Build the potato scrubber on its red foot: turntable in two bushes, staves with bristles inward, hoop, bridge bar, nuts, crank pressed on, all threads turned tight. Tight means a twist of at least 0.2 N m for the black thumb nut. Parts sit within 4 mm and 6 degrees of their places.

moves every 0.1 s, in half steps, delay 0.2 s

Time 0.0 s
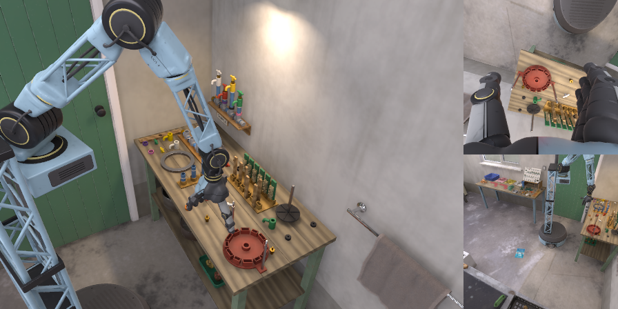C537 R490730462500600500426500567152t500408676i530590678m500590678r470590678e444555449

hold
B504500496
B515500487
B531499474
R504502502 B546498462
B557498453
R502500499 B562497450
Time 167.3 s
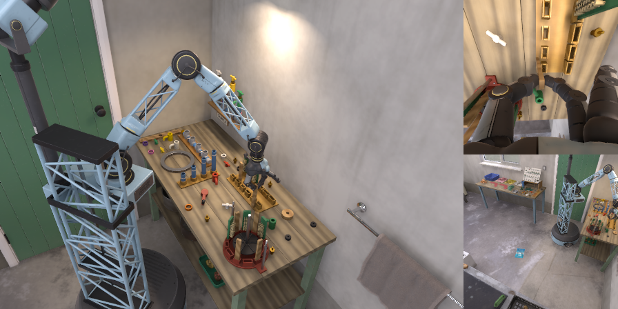C537 R541786566505600503587494550003t500486675i530612668m500513677r470616664e456635580

R500442500i500499501r500492505
R499428498r500492505
R496420491500502500500r500492505
R489418479500504500500r500491504
R477420458500508500500
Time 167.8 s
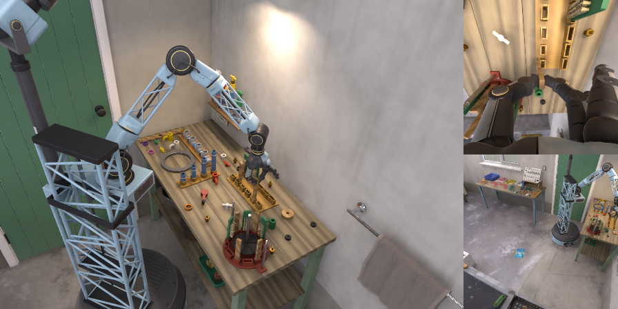C537 R541774566506600503587494550003t500486675i530608671m500513677r470604672e451631579

R466428434500514500500r500495502e452456469
R458434420499518503500e452458467
R455436415499518503500e452458462
R454438411498518501500e451460458
R452444407500518500500e453462457
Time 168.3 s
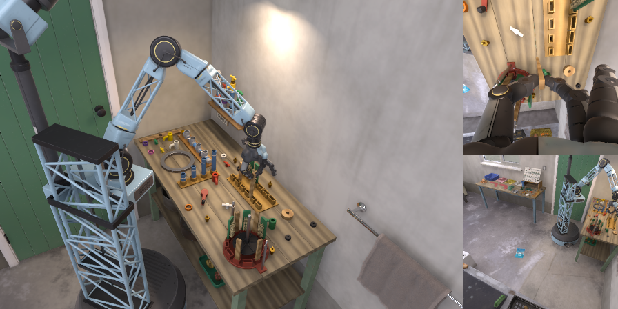C537 R533756552506600503591493540003t500486675i530608670m500513677r470595676e439620572

R450452404498520501500
R450460401499522503500
R449470399499522503500
R448480398498522501500
R448488398498520501500
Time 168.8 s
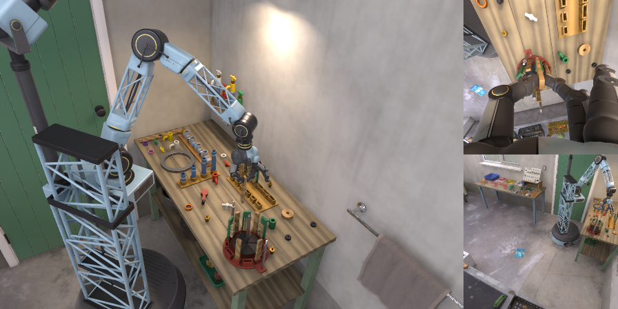C537 R521743529506600502597493524003t500486675i530608670m500513677r470595676e427610561

R447494396498522501500
R452508405498520501500
R459524422498516501500
R471550447498510501500e535514499
R486574471498506501500e556524509
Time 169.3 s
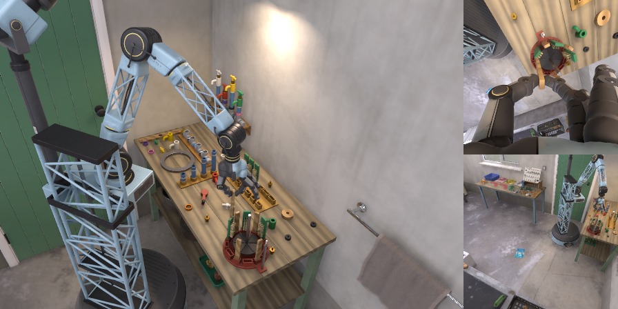C537 R508742504507600501600493506003t500486675i530608670m500513677r470595676e421606551

R495580489e560528511
R501564497e548522505
R498538501e527514501
R498518501e513506501
hold
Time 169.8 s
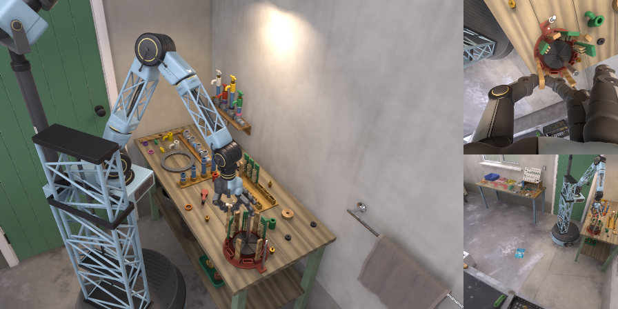C537 R505758498506600500600494503003t500486675i530608670m500513677r470595676e433611551

hold
hold
R501502502502502499500
R498520501501506494500
R497542499500508493500
R496562500501506494500
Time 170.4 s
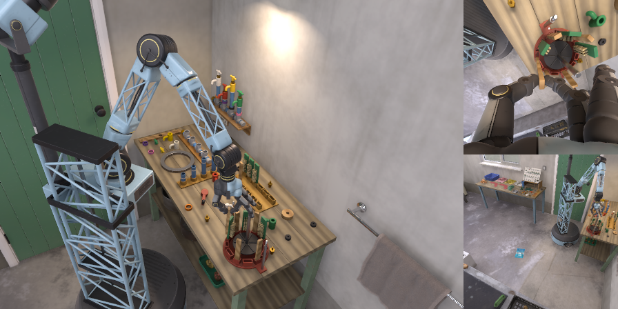C537 R505760498506600500600494502003t500486675i530608670m500513677r470595676e434612551

R497572499
R500566500
R500552500
R498528501499500498500
hold
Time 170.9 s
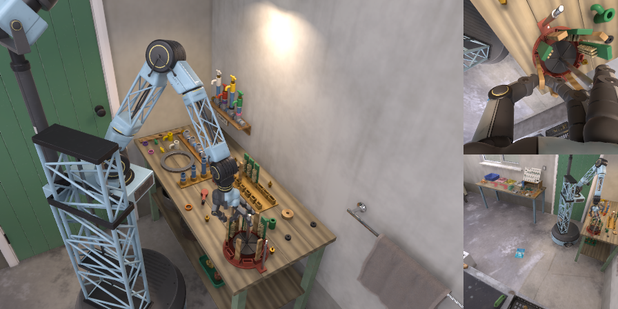C537 R505774498509600501600491498003t500486675i530608670m500513677r470595676e444616548

hold
hold
hold
R500502500
R500506500
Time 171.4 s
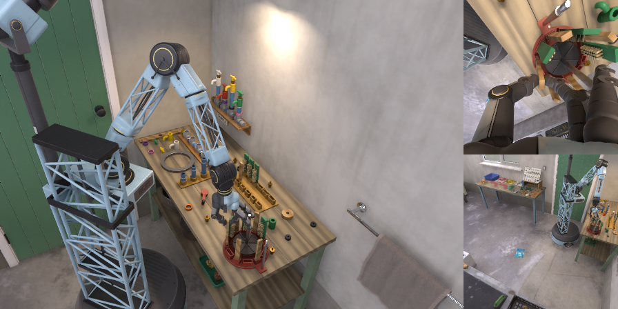C537 R505778498510600500599490498003t500486675i530608670m500513677r470595676e446618547

R500510500
R502512499
R500512500
R500512500
R500512500
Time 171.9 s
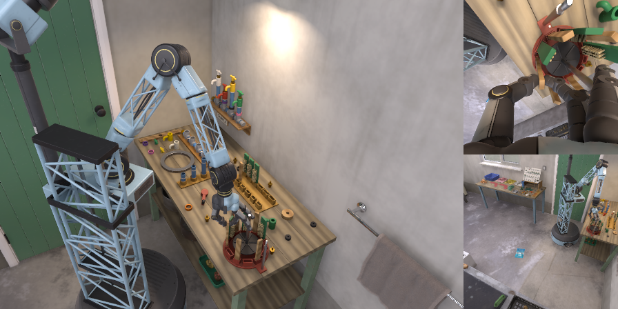C537 R505780498510600500599490498003t500486675i530608670m500513677r470595676e447618547

R500512500
R500512500
R498512501
R500512500
R500510500t500518492m500470484
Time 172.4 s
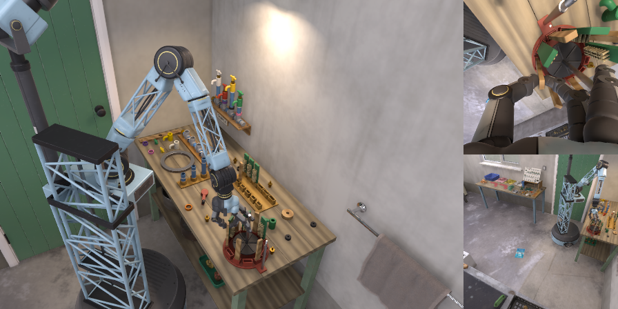C537 R505783498510600500599490498003t500486675i530608670m500513677r470595676e450620546

R500508500t500505498m500490497
Rt500499500m500500501
R500502500m500501500
Rt500500499
Rt500500499m500500499
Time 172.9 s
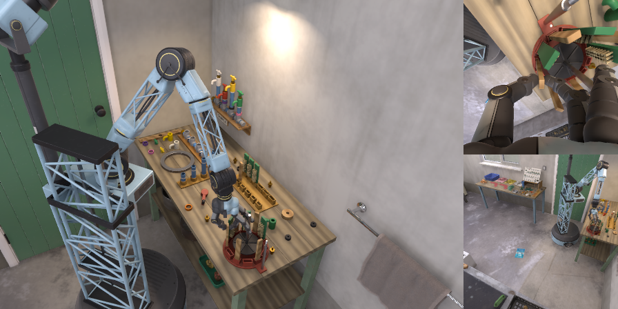C537 R505785498510599500599490498007t500484675i530608670m500515679r470595676e451621545

Rt500497499m500502499
Rt500496500m500503499
Rm500503499
Ri500506496m500503500r500511494
Ri500509494r500520489
R500488500t500498501i500512491m500501501r500520488
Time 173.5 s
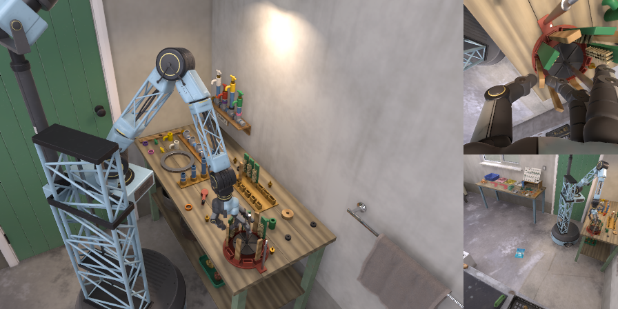C537 R505785498510599500599490498014t500481675i530608670m500518677r470595676e452621545

R499468498i500511491r500518488e479488516
R498440501i500508493r500511491
R500418504m500501500r500508494
R504420517500498500500t500498500i500503497m500502500
R508438535501496502500i500504496
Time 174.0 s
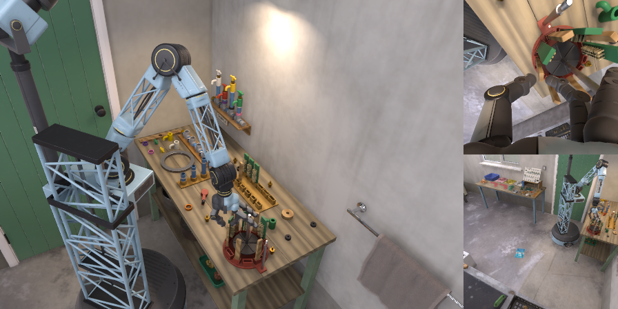C537 R505777499510599500599490498017t500479676i530621660m500519678r470621660e447618547

R512466563499492503500m500501500r500501499
R519486588499488503500
R521500606498486501500i500505496
R522506612500486500500e489506550
R522506612501486502500
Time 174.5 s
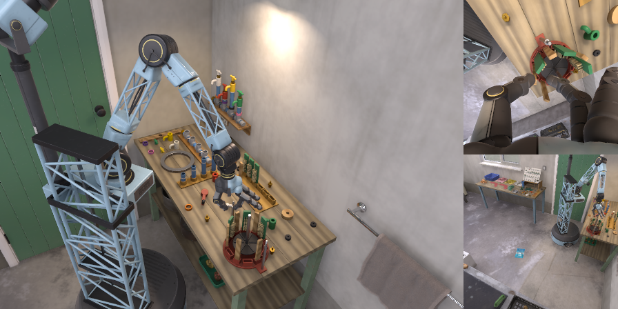C537 R508766512509600501599491504020t500477676i530621660m500521678r470625657e435613554

R521504610501486502500i500501499
R521504610500486500500
R521506610500488500500
R522504612501488502500
R522504612501486502500
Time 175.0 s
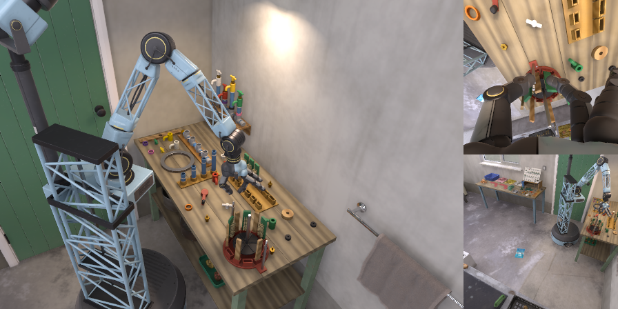C537 R514767540509600501598491516020t500477676i530625656m500521678r470625657e433614566

R521504610502486499500e494516547
R521506610502486499500
R524504611500486500500
R523504609501486502500
R521504610501486502500
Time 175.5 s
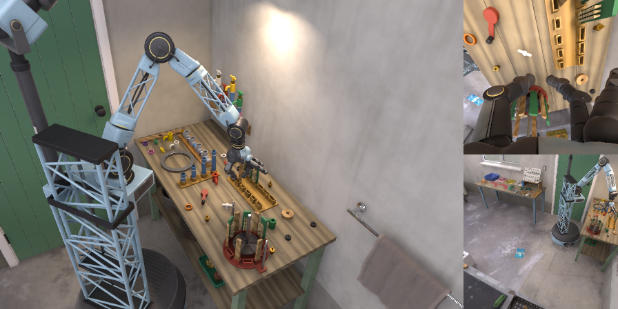C537 R519769568508600502596492528020t500477676i530625656m500521678r470625657e432619578

R521504610502486499500
R521504610502486499500e501528549
R521504610500488500500
R522506612501488502500
R522506612501486502500
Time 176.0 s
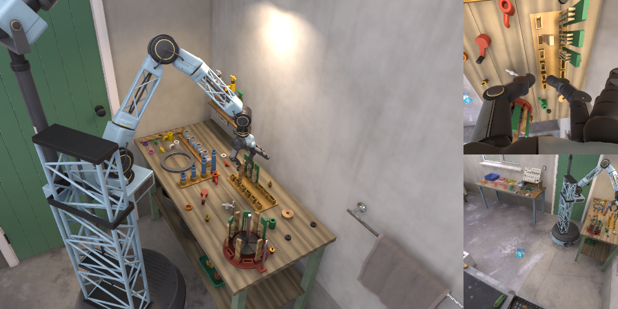C537 R525769596507600503592493539020t500477676i530625656m500521678r470625657e432625590

R522504607502486499500
R521504606502486499500
R517508592500490500500
R515512567500492500500
R509522540
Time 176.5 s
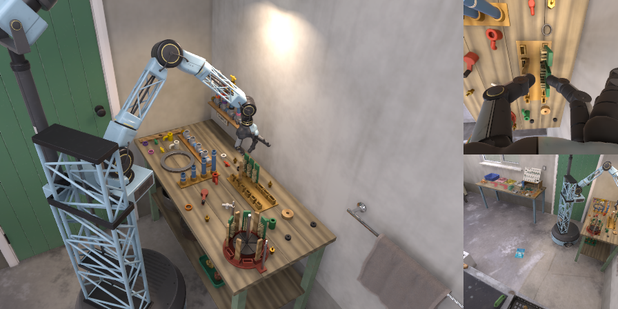C537 R531771623505600503587494549020t500477676i530625656m500521678r470625657e434634602

R503530515
R501528502e508514509
R501516497e503508505
R499506498e501502502
Re502500499
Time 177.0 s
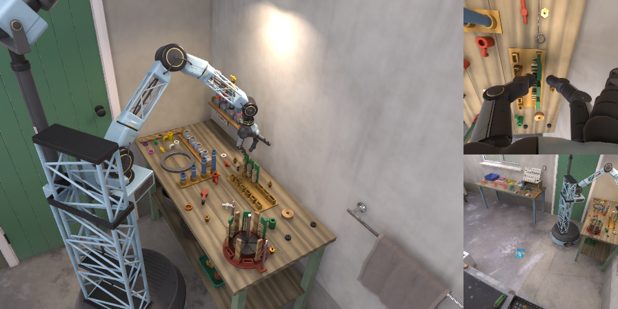C537 R532777630505600503586494552020t500477676i530625656m500521678r470625657e436640607

hold
hold
hold
R500516500
R498532501500502500500
R498540501
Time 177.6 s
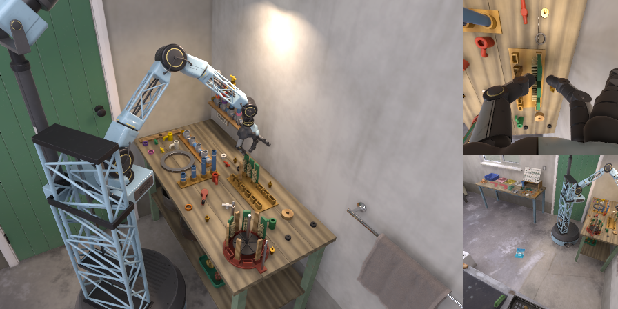C537 R532777630505600503586494551020t500477676i530625656m500521678r470625657e437640607

R500532500t500501500m500498500
R500520500t500504500m500495500
R500512500
Rt500504500m500495500
Rt500504500m500495500
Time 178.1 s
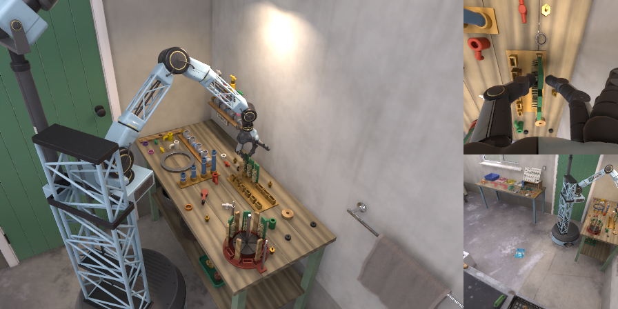C537 R532785630505600503586494551016t500479676i530625656m500518678r470625657e439644609

Rt500504500m500495500
Rt500504500m500495500
Rt500504499i500499501m500493497r500499501
Rt500514494i500495504m500477489r500494505
Rt500524488i500493506m500463478r500493506
Rt500527485i500493506m500460474r500493506
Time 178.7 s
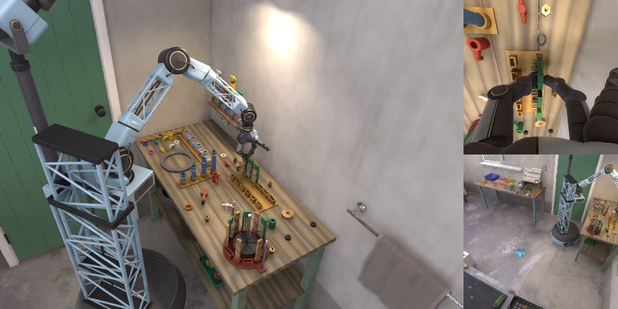C537 R532785630505600503586494551006t500483676i530625657m500513678r470624657e439644609

Rt500527485i500492506m500460474r500492506
R500488500t500527486i500492506m500460475r500492506
R500468500i500492506r500492506
R492448495i500492505r500492505
R480438487i500492505r500492505
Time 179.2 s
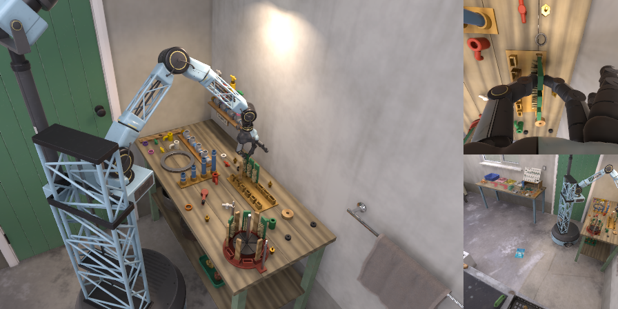C537 R532784630505600503586494551003t500485675i530613666m500511677r470613667e439644609

R459436474i500493504r500493504e453448476
R436438460i500492504r500493504e441438467
R422440450e431432456
R418440443500502500500i500494503r500495502e430430447
R429438434498508501500i500494502
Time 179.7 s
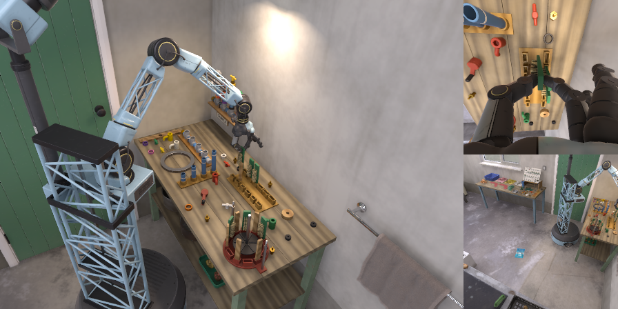C537 R523769624506600504586493551003t500485675i530601673m500511677r470602673e430632603

R444438424499518503500i500495502r500497501
R467440412499526503500r500496501
R488442401499536503500
R505444397497540502500
R514448396497544502500
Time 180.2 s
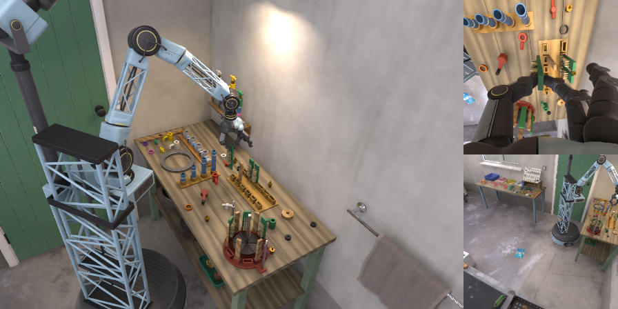C537 R509754606506600504592493539003t500485675i530594676m500511677r470595676e414616588

R518450395498546501500
R520450394498546501500e490488473
R520448394498546501500e492490477
R518450395498546501500e494492480
R520452394498546501500
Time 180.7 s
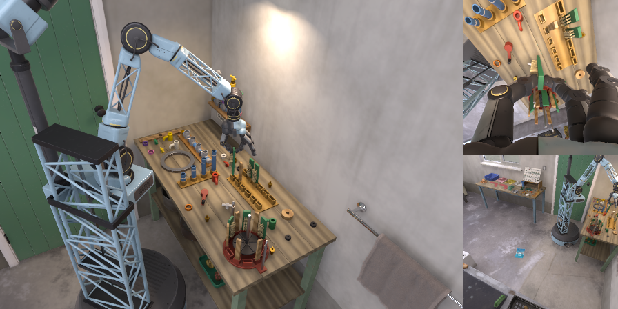C537 R512741580506600501600494501003t500485675i530594676m500511677r470594676e410610577

R520456392498546501500
R519460393498546501500
R518462391498546501500
R519464390497546499500
R521468389497548499500e529510505
